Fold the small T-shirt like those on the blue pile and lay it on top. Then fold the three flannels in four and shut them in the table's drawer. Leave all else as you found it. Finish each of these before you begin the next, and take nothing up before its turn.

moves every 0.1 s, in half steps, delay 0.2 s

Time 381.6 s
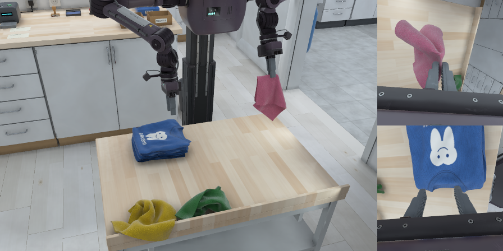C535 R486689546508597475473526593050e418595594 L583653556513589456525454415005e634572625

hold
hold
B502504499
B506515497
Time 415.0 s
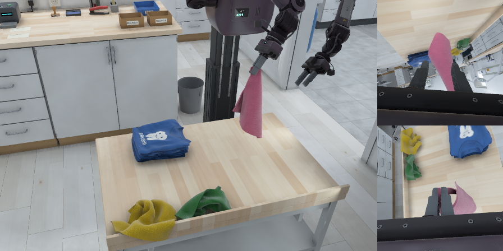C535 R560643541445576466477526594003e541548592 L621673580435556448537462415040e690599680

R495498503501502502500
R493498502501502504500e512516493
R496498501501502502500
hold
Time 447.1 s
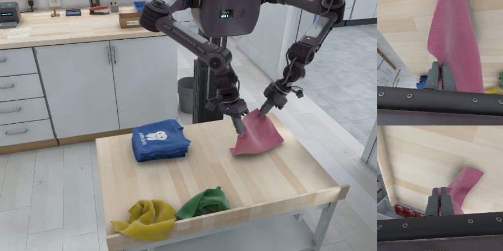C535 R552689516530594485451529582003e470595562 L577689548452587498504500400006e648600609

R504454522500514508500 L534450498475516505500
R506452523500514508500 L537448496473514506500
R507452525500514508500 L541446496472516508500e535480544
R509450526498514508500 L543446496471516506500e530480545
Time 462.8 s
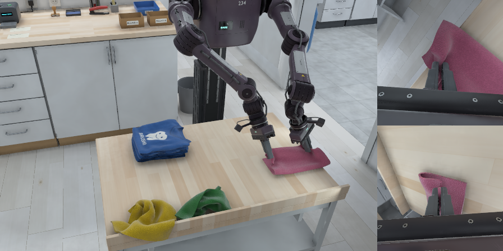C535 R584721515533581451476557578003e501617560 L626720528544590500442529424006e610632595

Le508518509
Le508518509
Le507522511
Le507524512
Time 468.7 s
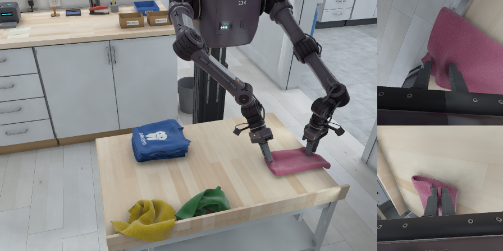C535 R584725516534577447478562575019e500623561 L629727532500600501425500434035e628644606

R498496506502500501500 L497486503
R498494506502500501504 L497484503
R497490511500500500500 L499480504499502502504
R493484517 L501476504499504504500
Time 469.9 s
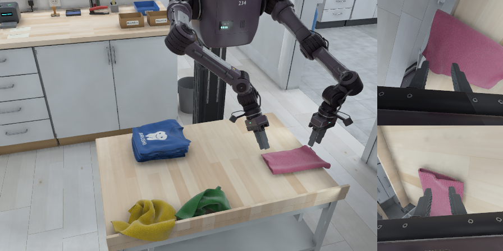C535 R580716524534578448477561576030e493617559 L631715531485599495420485442040e635641608

R474462505511496499500e471468500 L519474506490514518500e516468494
R464456502515498500500 L525470508489516522500e509464490
R460456500518498501500 L527470506489516524500e495458482
R465460498517496499500 L521478506489516522500e478456470
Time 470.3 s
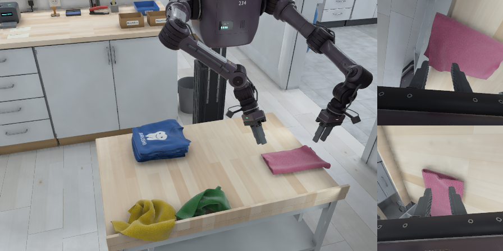C535 R575709524535581453476556579030e487612559 L635711532473596492418473450040e641634609

R473472498513498500500 L515482505489510515500e462464461
R479478500508498500500 L513478498489506509500e469472472
R483480501509498498500 L506486506493506508500e493480489
R485484502509498498500 L509488513495506509500
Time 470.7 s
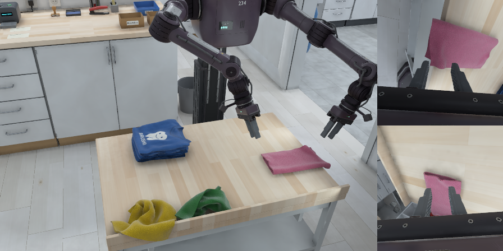C535 R568702524536586463475547584030e479605560 L641706531459590488419457461040e639626605

R485484502506500500500 L506490516497506510500
R491488502504500501500 L503492511
hold
hold
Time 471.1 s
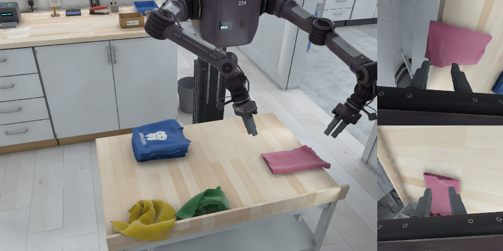C535 R565699524536587468474543587030e474603561 L644704532453587487419451466040e638622603

hold
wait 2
R497500503
hold
R498500501
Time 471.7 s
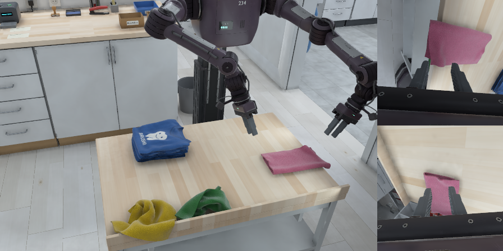C535 R565698524536588468474542587030e474603561 L644704532453587487420451466040e638622603

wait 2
L495500511498498501510e512506508
L496504513494498505500e527510521
L502506515489496507500e549518540
L505508516487494509500e558522555
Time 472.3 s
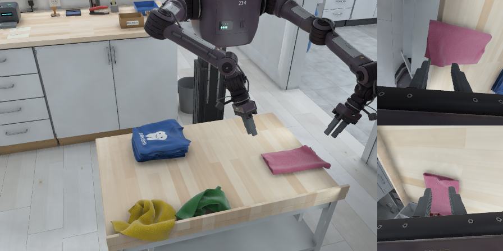C535 R565699524536588468474542587030e474603561 L644705532452587485420450466040e642623606

L507510519484492512500e558526564
L505514518481490515500
L507516517476488516500
L508516515476488518500
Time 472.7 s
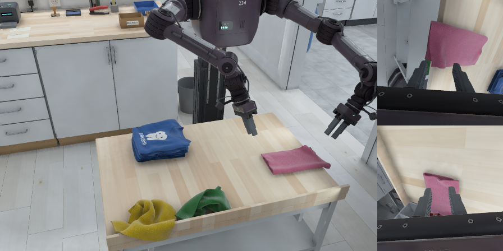C535 R565699524536588468474542587030e474603561 L645707534448582476425443468050e653627617

L508518515475488520500
L509520513473488519500
L509520513474488517500
L505518510474488517500
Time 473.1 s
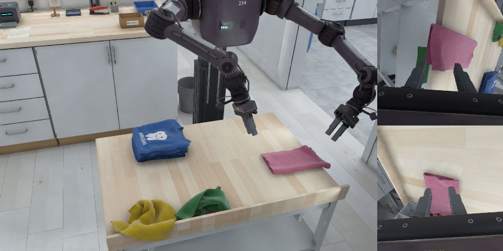C535 R565699524536588468474542587030e474603561 L648712537440567456438426474050e661638635

L504518507476488518500
L500518506478490516506
L495518503483490520500
L489522501487490523500
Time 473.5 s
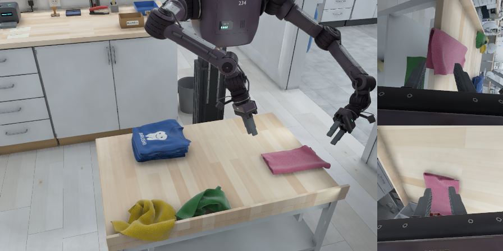C535 R565699524536588468474542587030e474603561 L650716538437549440450415484050e660645642

L484524497488490526500
L480526496489492528500
L478526496489492528500
L479526494488490526500
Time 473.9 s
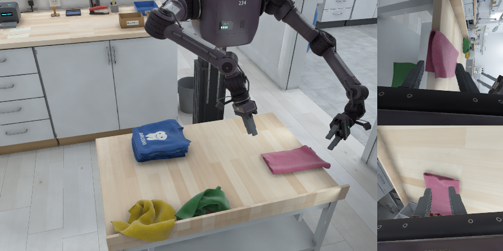C535 R565699524536588468474542587030e474603561 L648721538434530431467406490056e653652637

L480524496489490522500
L482518499492492519500
L484510499496494513500
L484502504498498508500e462524495
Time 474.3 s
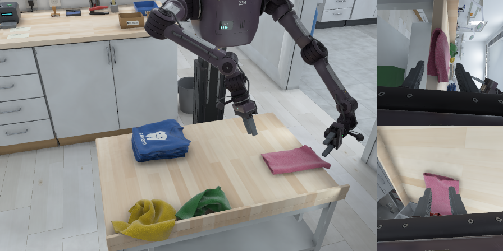C535 R565699524536588468474542587030e474603561 L645728536435512425486401496056e640658627

L492498506497498503500e479516502
L494496506e492506500
Le500502500
L497494503500500500500
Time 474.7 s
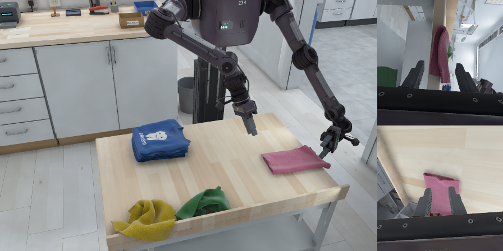C535 R565699524536588468474542587030e474603561 L643729536435507424491400498056e634661626

hold
hold
hold
hold
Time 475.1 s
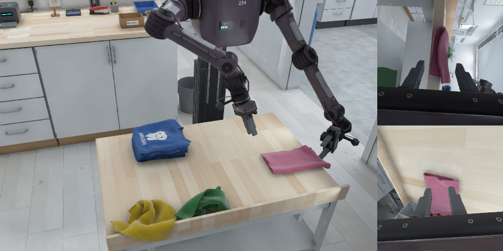C535 R565699524536588468474542587030e474603561 L643729536436507424491400498056e635661626

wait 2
L494496505
R498496501e500508500 L494504505e499510498
Re498514501 L497514503e499520498
Re498516501 L497522503e499528498
R499498502e499516502 L497524503e501532498
Re499518502 L497524503e501532498
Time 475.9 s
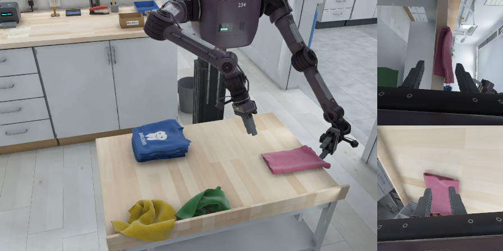C535 R565699524536588468474542587030e473605561 L643733536436507424492400498056e634665626

Re499516502 L496522505e501526498
R498498501 L496514505e500518500
R498500501 Le500510500
L494496505
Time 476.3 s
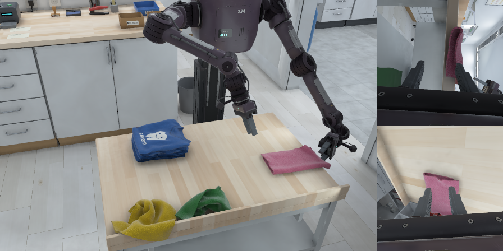C535 R565699524536588468474542587030e472608562 L643739536435507424492400498056e635671626

hold
hold
hold
L498490501e533498529
L498480501e562494557
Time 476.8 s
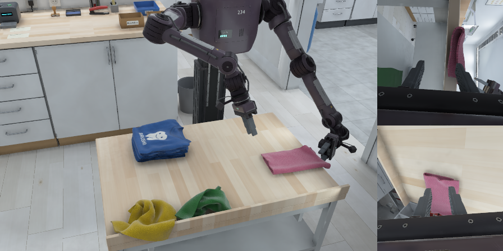C535 R565699524536588468474542587030e472608562 L643739536435507424492400498056e634672626

L499468504e562488558
L497462503e542486540
L498468499502500501500e525488522
L497476495
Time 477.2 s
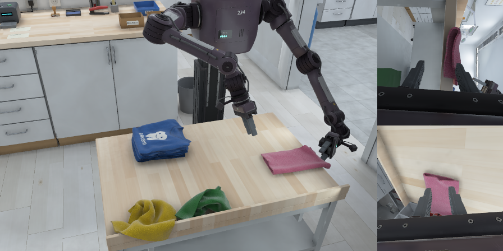C535 R565699524536588468474542587030e472608562 L643735536435507424492400498056e647669638

L492484491
L487490488
L480496483
L475496478
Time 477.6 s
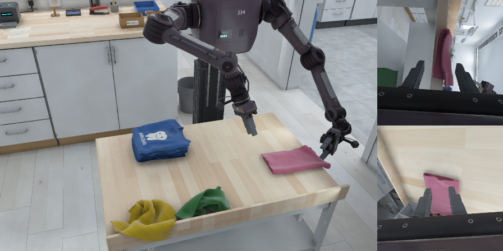C535 R565699524536588468474542587030e472608562 L642731534436508424492400497056e649668640

L476496476
L475496478
L478496483
L484496491500500500460
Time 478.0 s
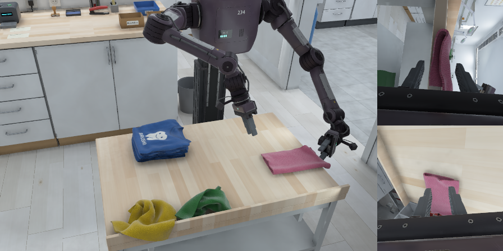C535 R565699524536588468474542587030e472608562 L638731529435507424492400497056e646669635

L492496498500500500460
L498494501500500500460
hold
L499494504500500500460
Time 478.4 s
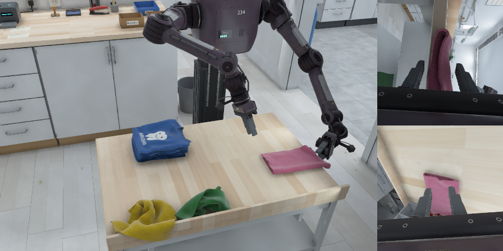C535 R565699524536588468474542587030e472608562 L635730526435507424492400497054e646669634

L497492503500500500490
L498492501500500500491
L498494501498500499492
L497494503498500499492
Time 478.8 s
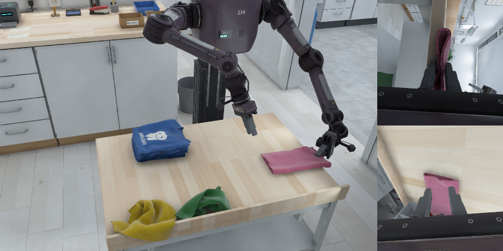C535 R565699524536588468474542587030e472608562 L635730527435507424492400497016e646668635

L497496503
L497496503
hold
hold
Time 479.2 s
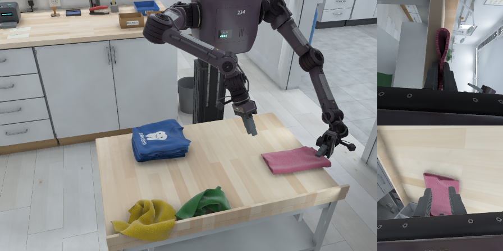C535 R565699524536588468474542587030e472608562 L635729526435507424492400498007e647668635

hold
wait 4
R498498501 L501494502501500496500
R498496499 L505490504502500492500
R496496499 L513484506504500487500
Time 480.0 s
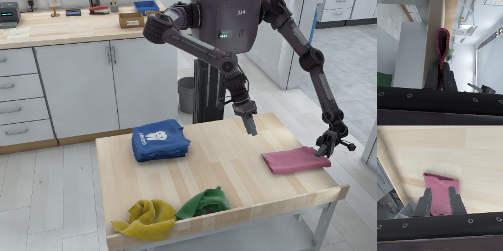C535 R565699524536588468474542587030e472608562 L635729527435507424492400498007e647668636

R494494498 L519480508505500483500
R492494498 L522478509506500479500
R493494496 L522476509506500479500
R493494496 L522476509506500479500
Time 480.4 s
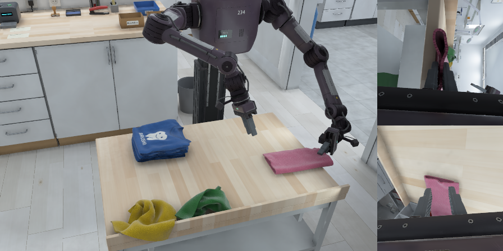C535 R565698523536588468474542587030e472608562 L638726527436515424483402495007e653664640

R493494496 L522476509506500481500
R491494495 L522476509505500483500
R491494495 L522476511507500485500e516476509
R491494495 L524474509504500487500e514478508
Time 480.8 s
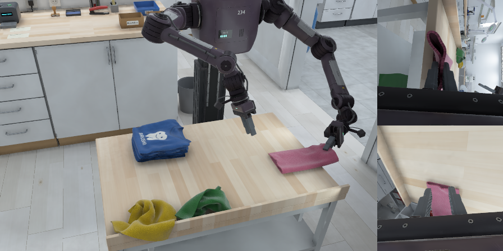C535 R564697522536588468474542587030e471608563 L643721529440528425468406490007e661655644

R491496495 L524476509503502489500
R491496495 L524474509503502489500
R489494495 L524474509504500487500
R489494495 L522474509504500487500
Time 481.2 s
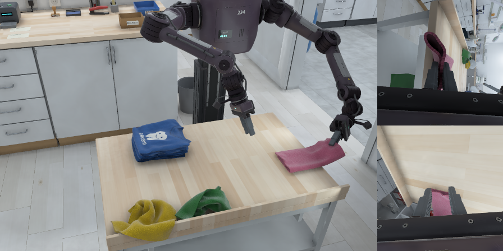C535 R562696521536588468474542587030e470607563 L649717530443536426459410487007e665649647

R489494495499502502500 L519476508504500487500
R489494495 L513478506504500487500
R489494495 L507480504505500485500
R488494492 L499480502505500483500
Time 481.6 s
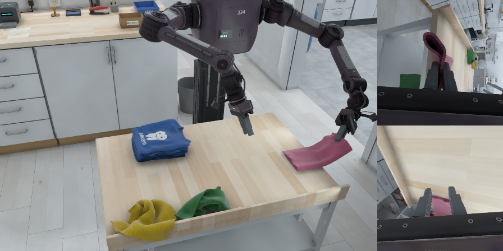C535 R560695519535588468474542587030e469607563 L655711532448545428449415484007e669641650

R488492492499500502500 L494478500505500483500
R488492492 L488480498506500481500
R490492493 L482482499507500477500
R488492492499502502500 L478484497507500477500
